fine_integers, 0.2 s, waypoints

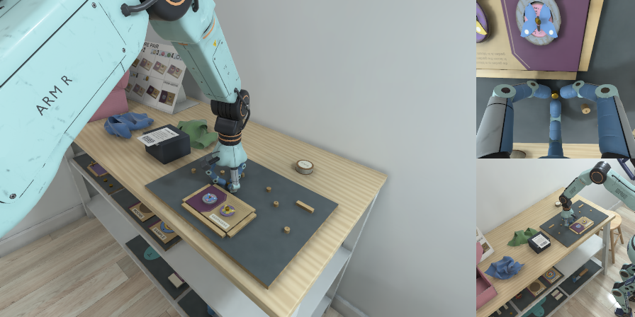R 540 -13 11, 0 0 -100, 74 68 0, 17, tips 0 -17 132, 14 8 132, -14 8 132. Base. Camera 3 -250 483, 78 31 -54, 39 -92 3
54038,-1274,1087,-12637,-28754,-28,1690,0,-1678,13197,1446,827,13197,-1382,789,13196,0,0,0

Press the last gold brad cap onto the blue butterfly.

54027,-1284,1057,-12778,-28675,-14,1342,0,-1190,13301,1054,633,13303,-1112,616,13304,-59,0,1
